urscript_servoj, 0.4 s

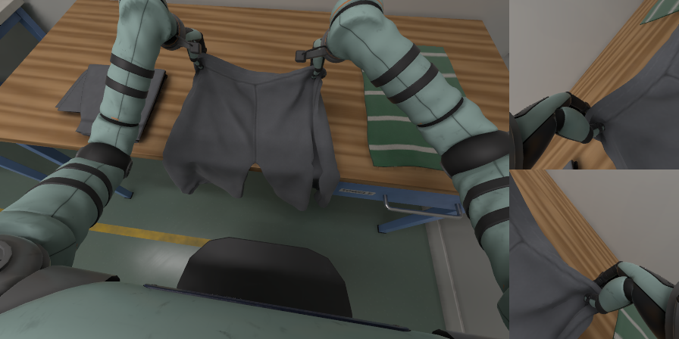R joints 68 31 -40 93 67 -106 82, 608 -70 923, 2 0 -100, 99 11 2, 0, tips 14 36 103, 16 50 105, 3 48 105. L joints 50 30 -6 98 65 -114 54, 610 230 924, 2 -1 -100, -99 11 -2, 0, tips 16 -37 103, 17 -50 105, 3 -45 103. Torso joints 203. Base. Head 8 55. Camera 152 11 1301, 41 8 -91, 14 -99 -2
servoj([1.1905, 0.5474, -0.7033, 1.6154, 1.1763, -1.8429, 1.4304]) # right
rq_move(255) # right
set_thumb([0.014, 0.036, 0.103]) # right
set_index([0.016, 0.050, 0.105]) # right
set_middle([0.003, 0.048, 0.105]) # right
servoj([0.8650, 0.5153, -0.0998, 1.7027, 1.1368, -1.9903, 0.9482]) # left
rq_move(255) # left
set_thumb([0.016, -0.037, 0.103]) # left
set_index([0.017, -0.050, 0.105]) # left
set_middle([0.003, -0.045, 0.103]) # left
set_torso([0.203])
set_base([0.000, 0.000, 0.0000])
set_head([0.1405, 0.9616])

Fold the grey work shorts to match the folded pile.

servoj([1.2246, 0.4821, -0.7236, 1.3828, 1.0725, -1.6751, 1.3048]) # right
set_thumb([0.016, 0.061, 0.088]) # right
set_index([0.017, 0.030, 0.096]) # right
set_middle([0.004, 0.040, 0.100]) # right
servoj([0.9306, 0.4892, -0.1447, 1.4812, 1.0021, -1.7985, 0.8383]) # left
set_thumb([0.017, -0.061, 0.089]) # left
set_index([0.017, -0.029, 0.095]) # left
set_middle([0.004, -0.040, 0.100]) # left
set_base([0.000, 0.000, -0.0001])
